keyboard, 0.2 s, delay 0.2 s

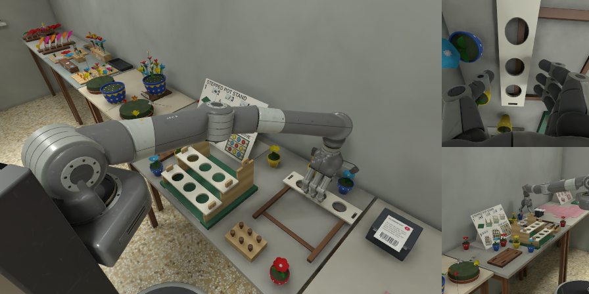R 341 777 694, 0 100 0, -74 0 -68, 88, tips 0 -57 176, 30 54 178, 0 54 178, -30 54 178. Base. Camera 856, -4 63 78, 100 6 0

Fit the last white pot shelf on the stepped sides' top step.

> d1 f19
